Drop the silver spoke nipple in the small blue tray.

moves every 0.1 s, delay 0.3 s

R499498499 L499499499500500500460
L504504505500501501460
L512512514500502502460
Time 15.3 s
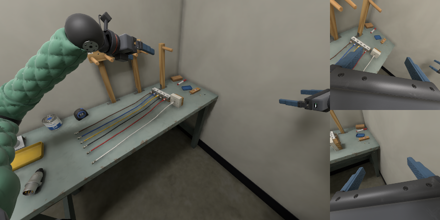C540 R648579367483545587593478530110e665640227 L476538385554545571584470455110e342579329

L520521523501503502460
L526527529501504503460
L528529532501504504475
L529530533501504504500
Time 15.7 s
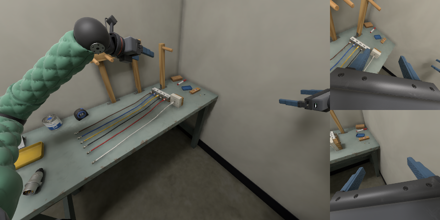C540 R648579367483546587593478530110e665640228 L482543391555546570584472453057e346583333

L528529532501504503500
L529531532501505503500
L529531532501505504500
L529531532501504504500
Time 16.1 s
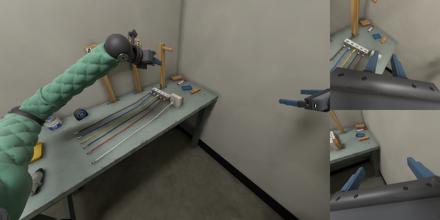C540 R648579367483546587593478530110e665639227 L494556405556549567582478448032e357589340

L528531532502504504500e531516515
L528531531502504503500e530517513
L528531531501504503500e529514513
L528531531501504504500e531511514
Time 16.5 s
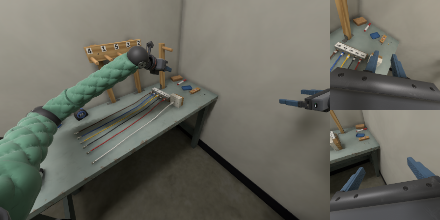C540 R648579367483546587593478530110e665639227 L507571420558551564579483442032e368595346

L527532531501504504500e531510513
L527533531501504504500e532510513
L527533530501504503500
L528533530501505503500
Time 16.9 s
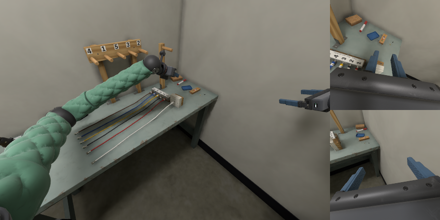C540 R647579367483546587593478530110e665639227 L520585433559554561576489436032e380600352

L527532530501505504500
L527534530501504504500
L526535529501504504500
L526536528501504503500
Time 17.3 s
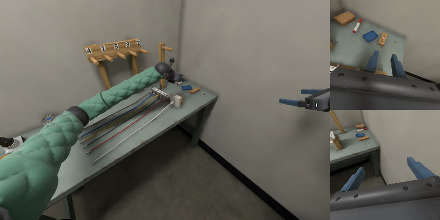C540 R647579367483546587593478530110e665639227 L532600446560557557572493431032e393602356

L525536527501504503500
L525538525501503503500
L522536523501502502500e535496509
L518531518e527490509
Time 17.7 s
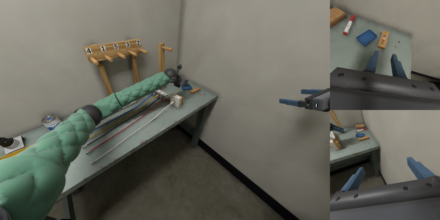C540 R647579367483546587593478530110e665639227 L544617459560559554568498427032e407604360

L511523514501500500500e521487509
L508517508e518491507
L503507505
L501502501
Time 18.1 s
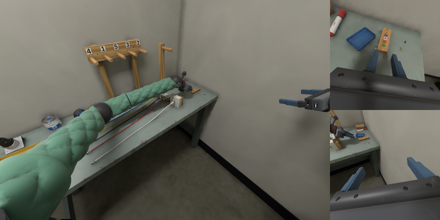C540 R647579366483546587593478530110e664639227 L553632467560560553566500425032e417601364

hold
hold
hold
hold
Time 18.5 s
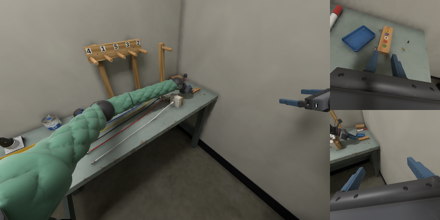C540 R647579366483545587593478530110e664639227 L554634469560560553566500425032e419600364

L499497498
L498497498
L498497498
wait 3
L499499499500500500487
L500501500
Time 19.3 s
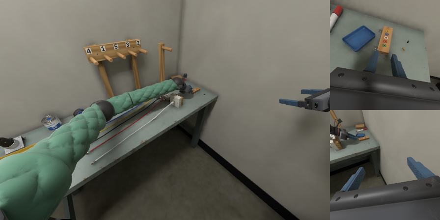C540 R647579366483545587593478530110e664639227 L553634468560560553566500425032e418600364

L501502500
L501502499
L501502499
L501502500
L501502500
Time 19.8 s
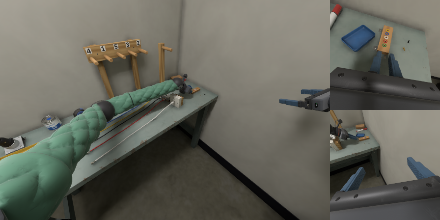C540 R647579366483546587593478530110e664639227 L554635469560560553566500425019e419600364

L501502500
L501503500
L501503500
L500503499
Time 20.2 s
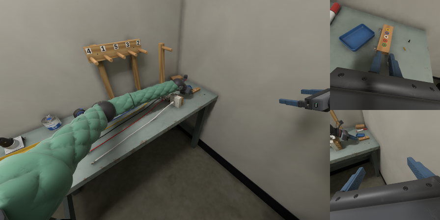C540 R647579366483545587593478530110e664639227 L555637469560560553566500425019e420601364

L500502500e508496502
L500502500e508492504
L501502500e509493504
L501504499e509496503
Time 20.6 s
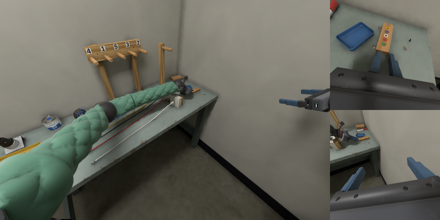C540 R647579366483546587593478530110e664639227 L556640469560560553566500425019e421601364

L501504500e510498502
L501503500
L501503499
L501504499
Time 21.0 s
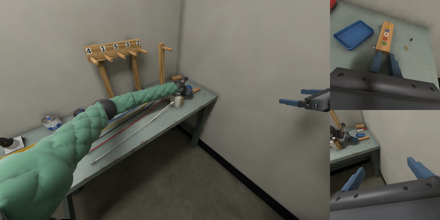C540 R647579366483546587593478530110e664639227 L556641470560560553566500425019e422598365

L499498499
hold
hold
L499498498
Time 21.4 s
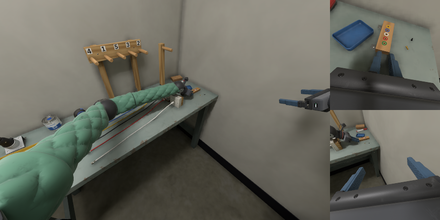C540 R647579367483545587593478530110e665639227 L557642470560560553566500425019e423598366

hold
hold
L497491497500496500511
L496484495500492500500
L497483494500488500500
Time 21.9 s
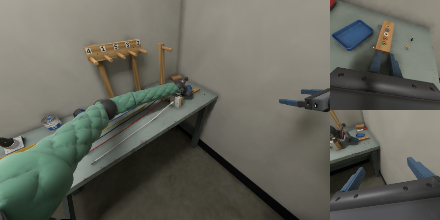C540 R647579366483545587593478530110e664639227 L557642470560560553566500425019e422598365

L496486494500485500500
L496488494501483500500
L496489493501482500500
L497490491501482500500
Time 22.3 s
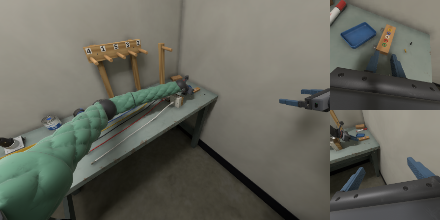C540 R647579366483545587593478530110e665639227 L555636468550560562578500437030e421599365

L496490490501482500500
L496492488500482500500
L496494488500482500500
L496498487501482500500
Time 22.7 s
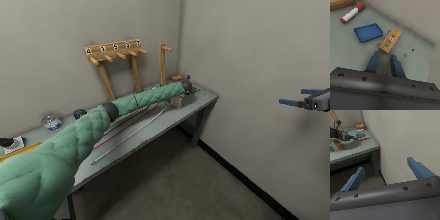C540 R647579366483545587593478530110e664639227 L554632465532560573591501459030e425602364

L496501487501482500500
L496504488501482500500
L497506489500483500500
L498512490500488500500
